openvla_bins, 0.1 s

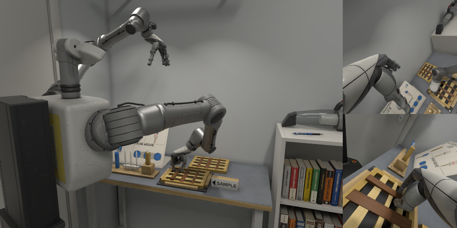R 36 311 1336, -4 99 16, -94 -9 32, 7, tips 16 35 134, 17 66 135, 7 48 68, -11 46 60. L -62 -260 1236, 0 98 20, -65 15 -74, 104, tips 9 10 133, 25 -112 135, 6 -113 135, -11 -113 131. Base. Camera 602, -1 -98 -20

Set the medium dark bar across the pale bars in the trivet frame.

128 126 128 128 128 128 19 128 127 128 128 128 128 128 128 128 128 128 128 128 128 128 128 128 128 255 128 128 128 128 128 128 128 128 128 128 128 128 128 128 128
